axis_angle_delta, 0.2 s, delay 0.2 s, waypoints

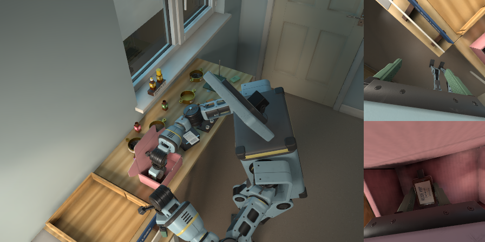R 564 16 876, 15 -8 -99, -47 -88 0, 45. L 459 384 1114, 0 0 -100, 0 -100 0, 110. Base. Camera 291 927 2362, 8 -66 -75, -100 -6 -6

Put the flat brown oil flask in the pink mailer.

right position: 0.0 0.0 -0.8; rotation: 0.50 -0.35 -0.79 0.6; gripper: 3.8
left position: -0.1 0.0 0.1; rotation: 0.08 0.38 0.92 0.1
base: 0.0 0.0 0.0
